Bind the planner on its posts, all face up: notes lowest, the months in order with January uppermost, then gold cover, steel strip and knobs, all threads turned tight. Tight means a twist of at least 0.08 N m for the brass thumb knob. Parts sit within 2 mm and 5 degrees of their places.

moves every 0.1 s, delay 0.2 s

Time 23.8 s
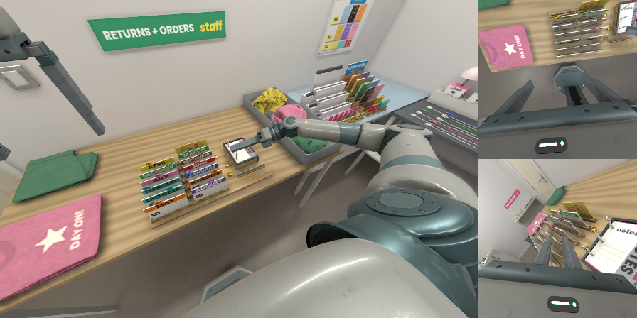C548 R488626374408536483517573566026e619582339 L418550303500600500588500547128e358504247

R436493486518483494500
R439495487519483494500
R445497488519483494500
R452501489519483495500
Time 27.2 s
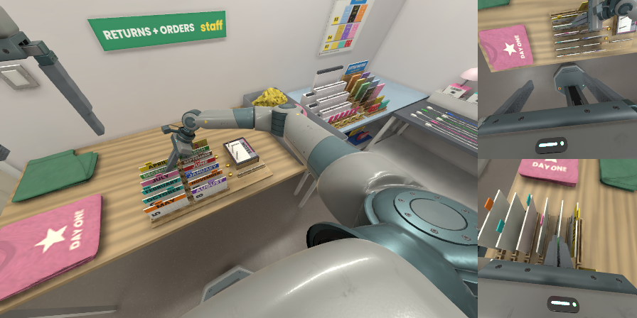C548 R420643359445579472454500589003e540581365 L418550302500600500588500547128e359504246

R501465499
R501449498
R501438499498502500500e502466507
R502434499496503501500
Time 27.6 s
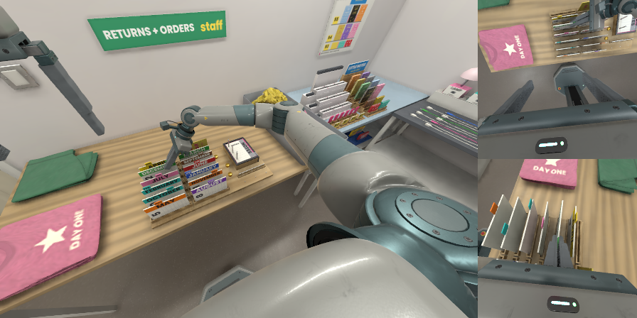C548 R420637359445579472454500589003e541579366 L418550302500600500588500547128e359504246

R503437500492507503500
R505442500488510504500
R509449502484514505500
R514455504483515505500
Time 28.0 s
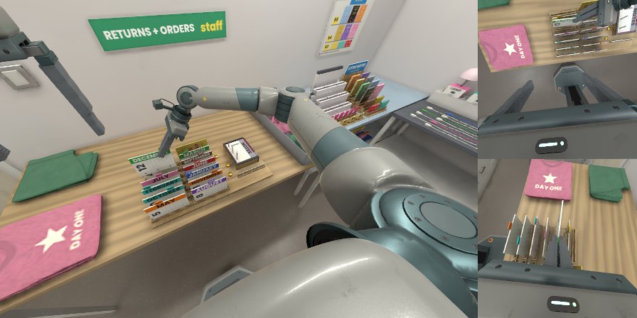C548 R420618359443577471458504591003e543569368 L418550303500600500588500547128e359504247

R528467508482515505500
R542479514483515505500
R556491519483515505500
R563497522483515506500
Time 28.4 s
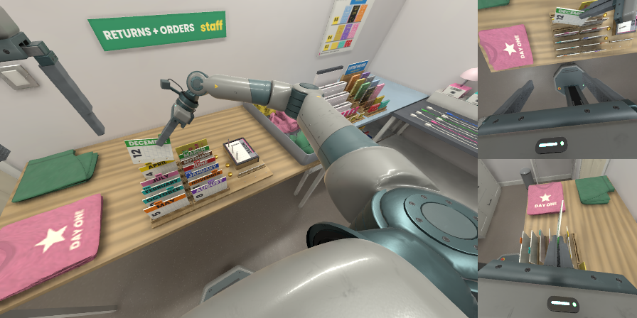C548 R426604361434568467473520594003e551566369 L418550303500600500588500547128e359504246

R567500522483514506500
R567501523483514505500e569514480
R567501523484514505500
R566500523484514505500
